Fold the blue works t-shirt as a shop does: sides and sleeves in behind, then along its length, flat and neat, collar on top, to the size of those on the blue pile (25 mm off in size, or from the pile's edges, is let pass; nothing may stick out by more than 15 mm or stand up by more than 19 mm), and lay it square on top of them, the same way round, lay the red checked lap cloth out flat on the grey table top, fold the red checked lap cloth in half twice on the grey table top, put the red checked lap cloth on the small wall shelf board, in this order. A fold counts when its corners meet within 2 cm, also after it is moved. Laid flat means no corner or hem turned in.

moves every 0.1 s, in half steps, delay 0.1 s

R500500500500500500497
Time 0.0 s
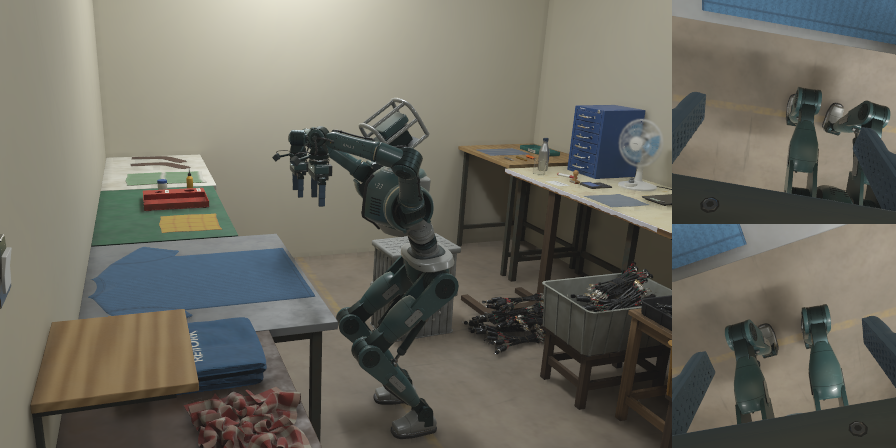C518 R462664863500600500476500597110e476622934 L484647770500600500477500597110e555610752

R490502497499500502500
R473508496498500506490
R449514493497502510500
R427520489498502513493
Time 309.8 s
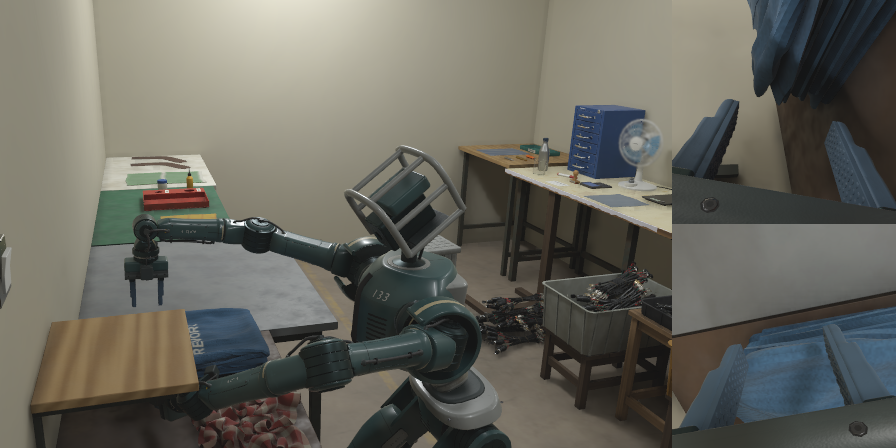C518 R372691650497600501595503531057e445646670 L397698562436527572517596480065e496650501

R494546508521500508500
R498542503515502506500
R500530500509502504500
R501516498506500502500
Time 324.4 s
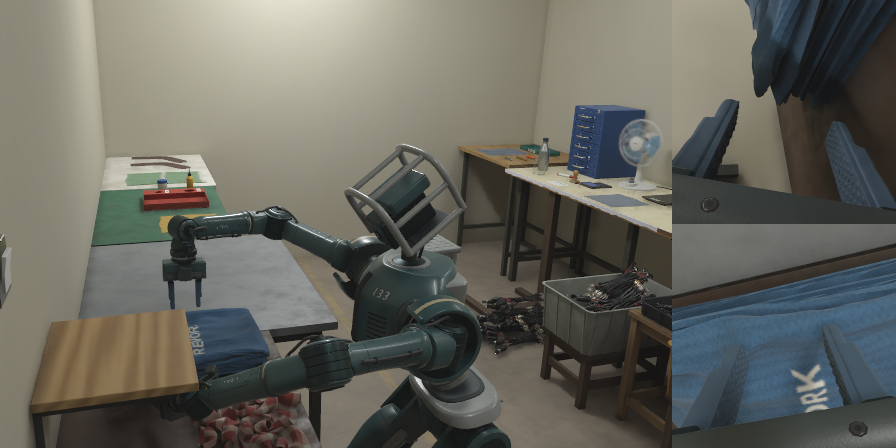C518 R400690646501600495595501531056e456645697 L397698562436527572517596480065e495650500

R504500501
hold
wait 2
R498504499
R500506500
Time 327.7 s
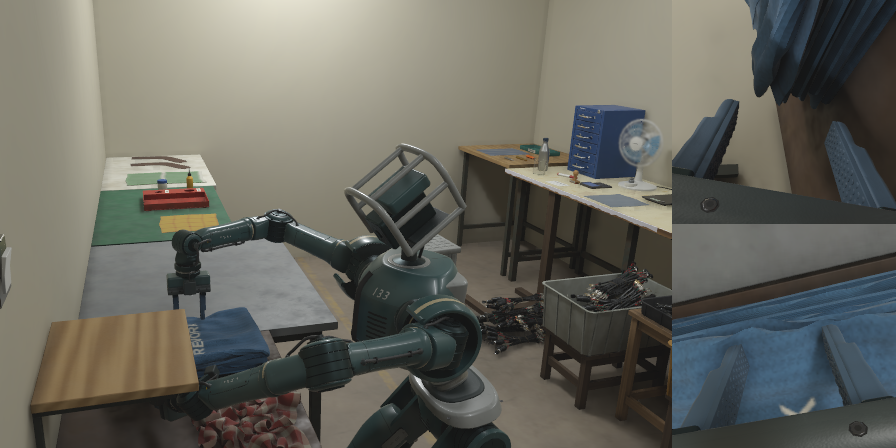C518 R402699646501600496595500531056e456648699 L397698562435527572517596480065e495650500

R503468500
R504460501
R518466506
R535478510
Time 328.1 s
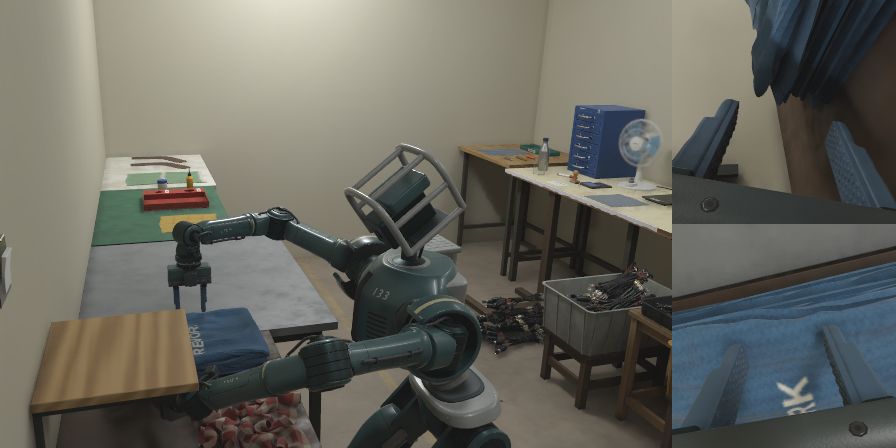C518 R403693647501600495595500531056e457646699 L397698562435527572517596480065e495650500

R542486513
R545490512
R545494512
R542498513
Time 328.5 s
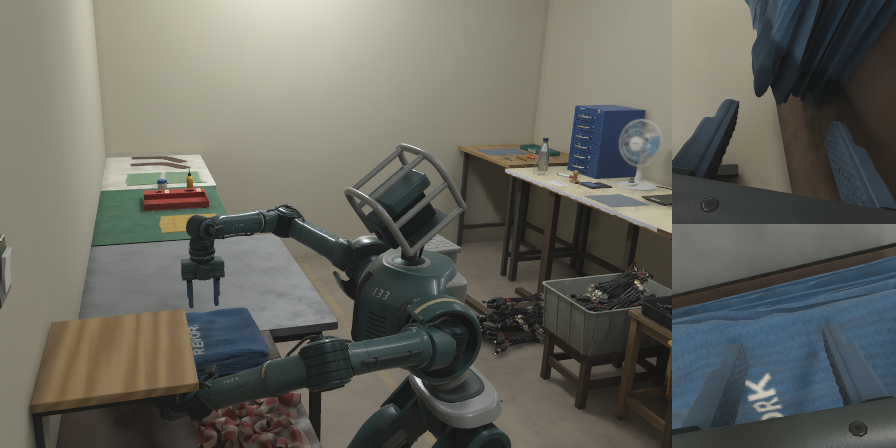C518 R413690649501600496595500531056e461646705 L397698562436527572517596480065e495650500

R535500510
R524500507
R512500504
hold
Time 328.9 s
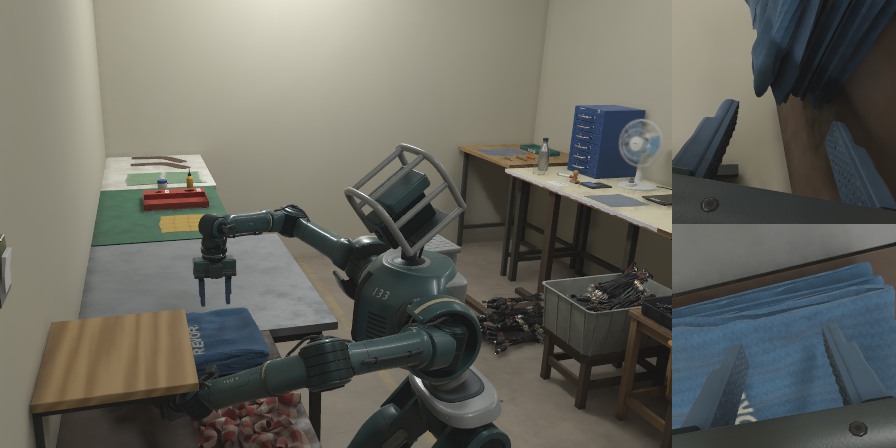C518 R419690651501600496595500531056e465647710 L397698562436527572517596480065e495650500

hold
R504500501501500498495
R512502504500500497484
R520502507
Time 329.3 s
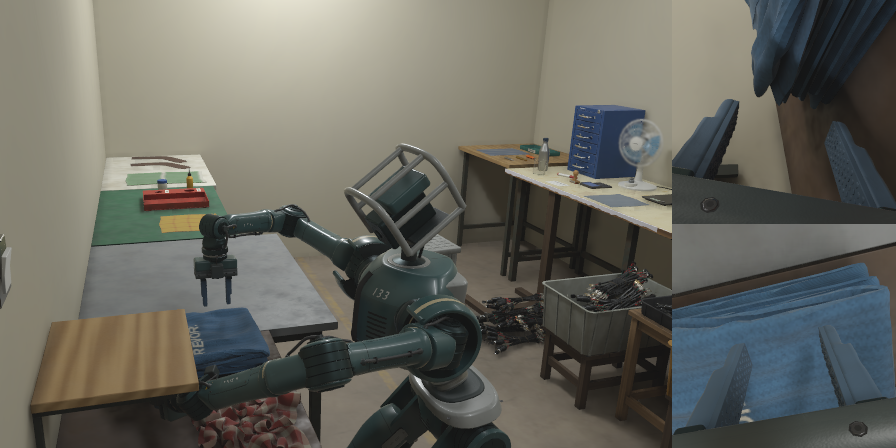C518 R420690651502600496595499531047e465647710 L397698562436527572517596480065e495650500

R524506507500500500493
R521514505
R512524504
R506534502
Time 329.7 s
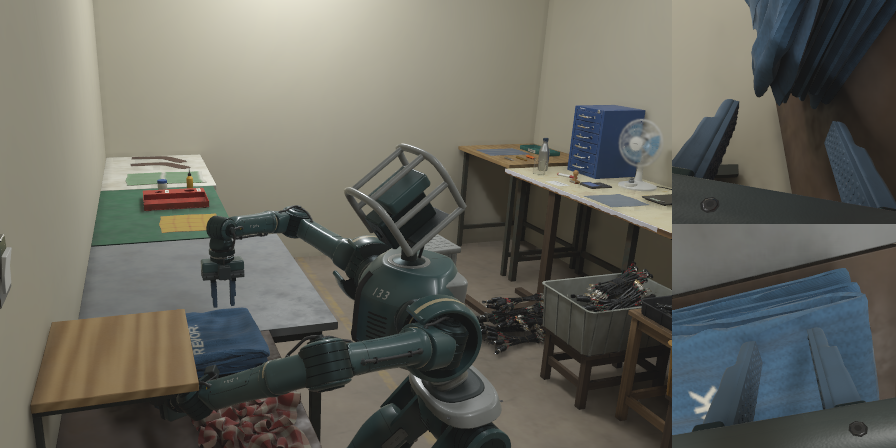C518 R425693653502600496595499531036e468649714 L397698562436527572517596480065e495650500

R502538501e505504506
R500530500
R498518499
R500512500
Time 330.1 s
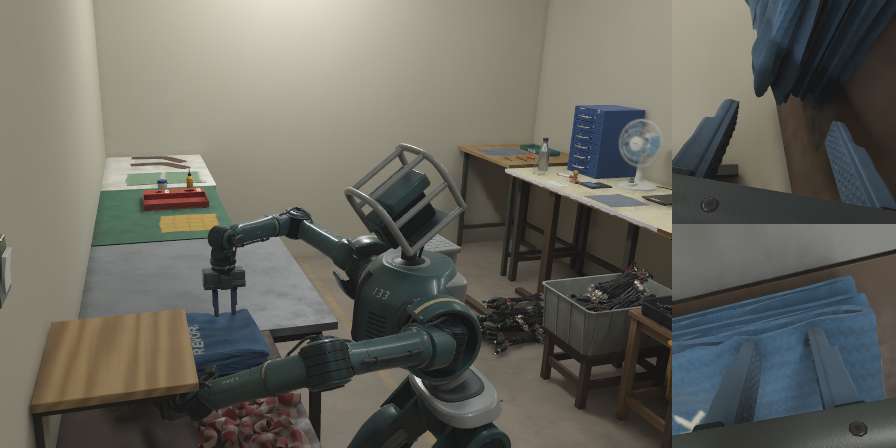C518 R425699653502600496595499531035e469650714 L397698562435527572517596480065e495650500

hold
hold
hold
R498492499
R498482499
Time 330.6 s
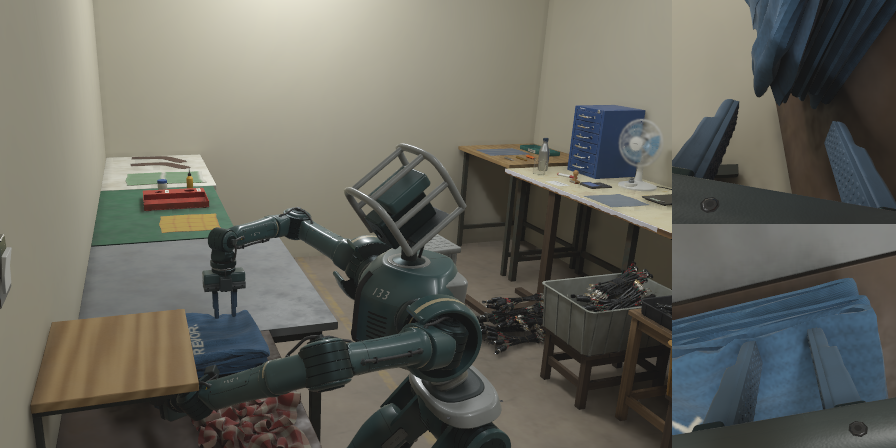C518 R425700653502600496595499531035e469650714 L397698562435527572517596480065e495650500

R495470497497500500500
R489464495
R478468489
R467476484
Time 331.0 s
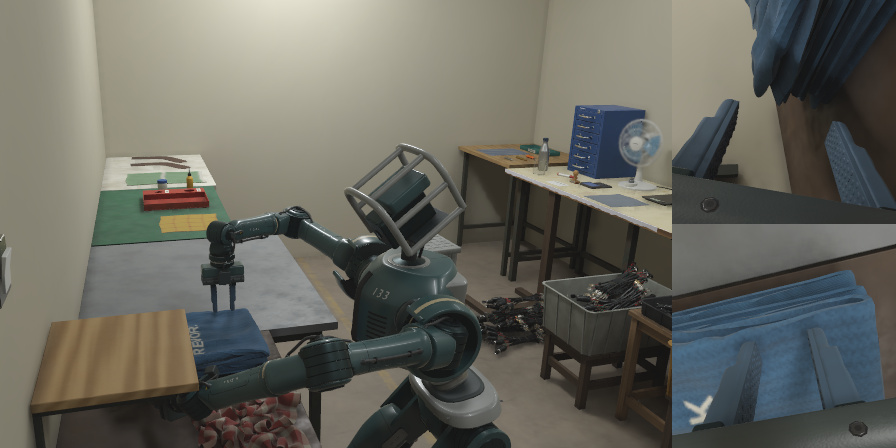C518 R424694652502600494595500531036e468649713 L397698562435527572517596480065e495650500

R459484481
R458490480
R458494480
R458498480
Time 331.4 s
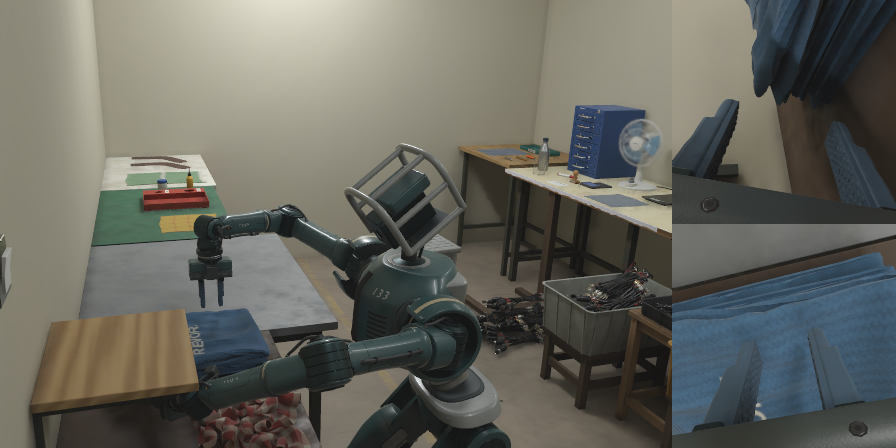C518 R414690648502600495595499531036e461646705 L397698562435527572517596480065e495650500

R457502482
R457502482
R458500480
R456500479e479488461
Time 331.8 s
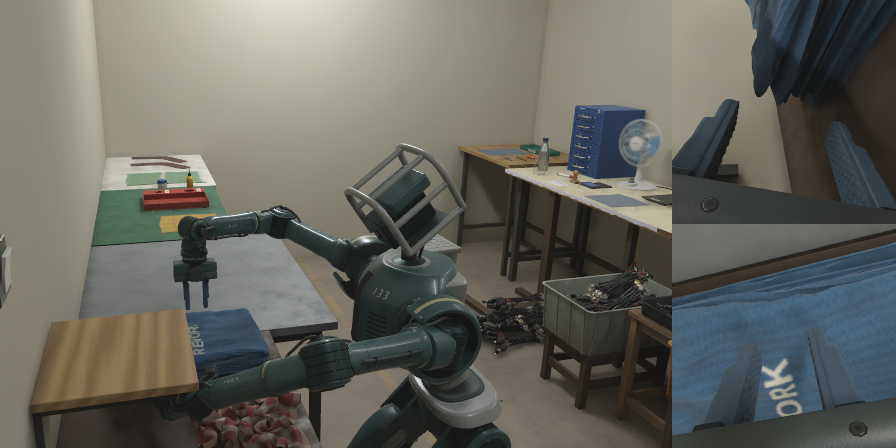C518 R406690644502600495595499531036e457645699 L397698562435527572517596480065e495650500

R456500479
R458500480
R458502480
R458500480
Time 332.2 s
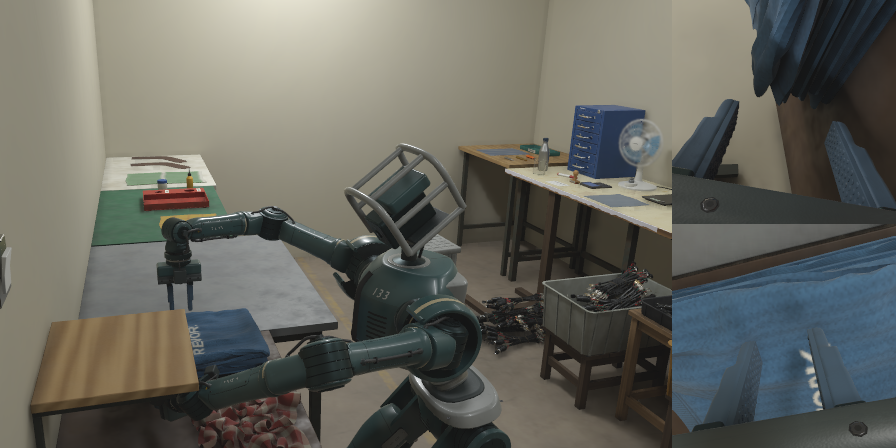C518 R397690640502600495595499531036e452644690 L397698562435527572517596480065e495650500

R456500479
R458502480
R464510485
R475520490
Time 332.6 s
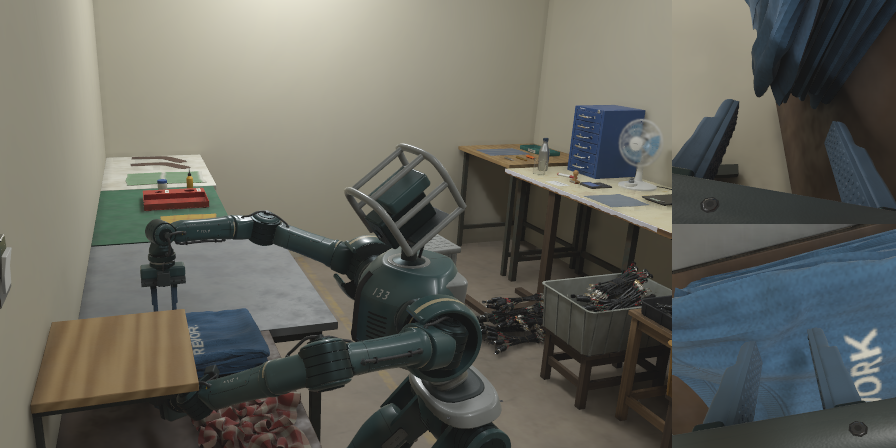C518 R387690635502600494595499531036e448644679 L397698562435527572517596480065e495650500

R486532495
R496542499
R500536500
R500526500
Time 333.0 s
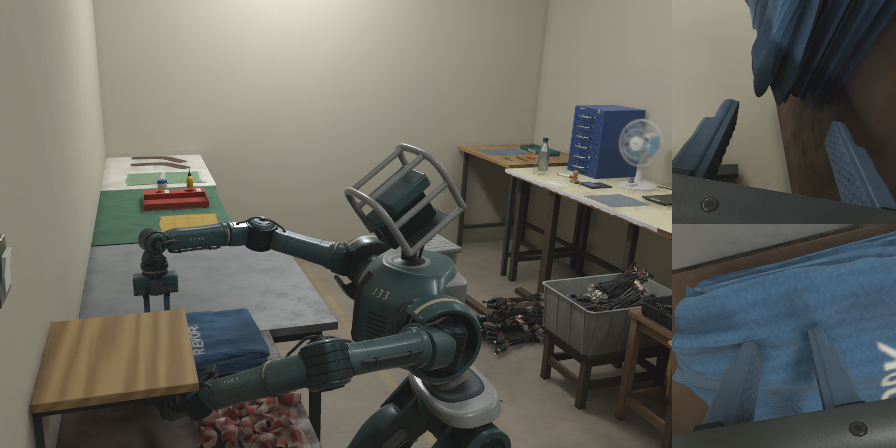C518 R384696634502600495595500531036e446647676 L397698562435527572517596480065e495650500

R500512500
hold
hold
R500492500
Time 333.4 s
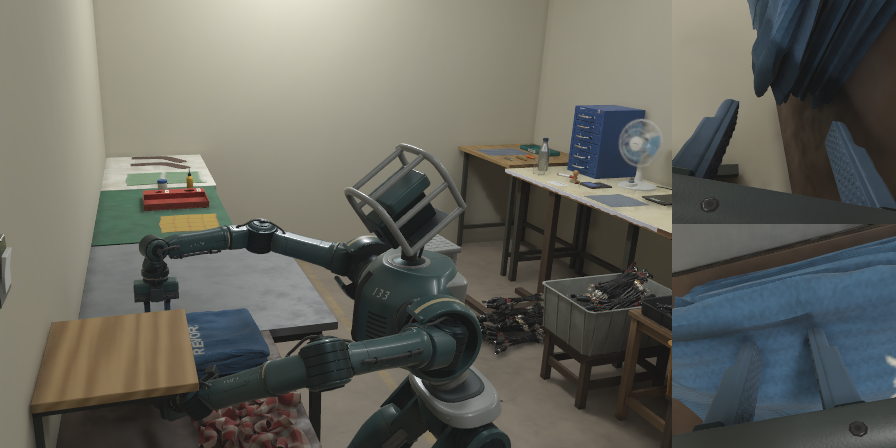C518 R384700634502600495595500531035e446649676 L397698562435527572517596480065e495650500

R501482498
R502470494497498500500
R503462490494498498500
R504464481483500496500
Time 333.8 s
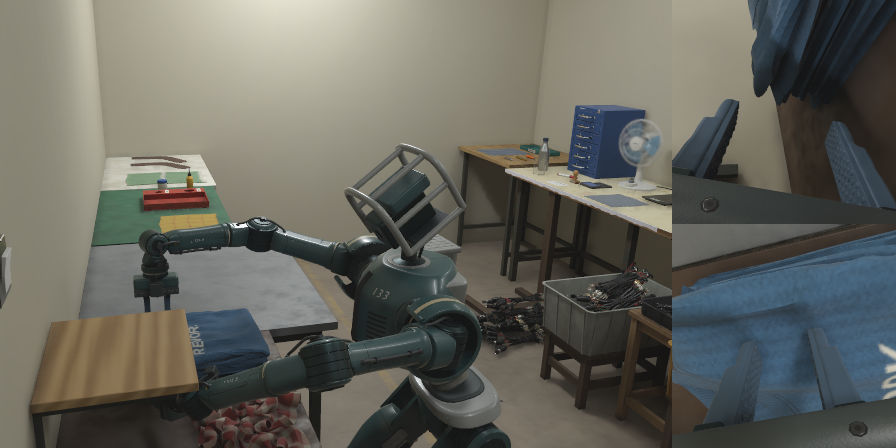C518 R384694633502600492595500531036e446646676 L397698562436527572517596480065e495650500

R506474470476500493500
R507482463474500491500
R507484456473500490500
R505490452474500491500
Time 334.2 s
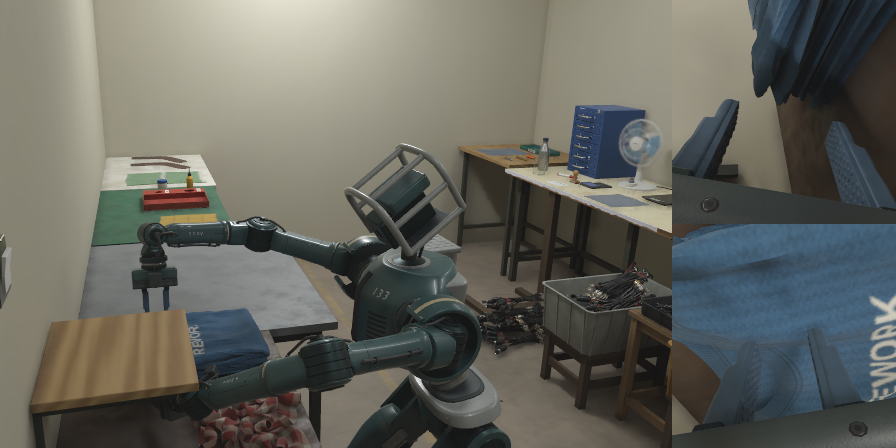C518 R385689626507597476595500531036e446647675 L397698562436527572517596480065e495650500

R505496447474500491500
R507498446474500491500
R505496447474500491500
R505496447474500491500
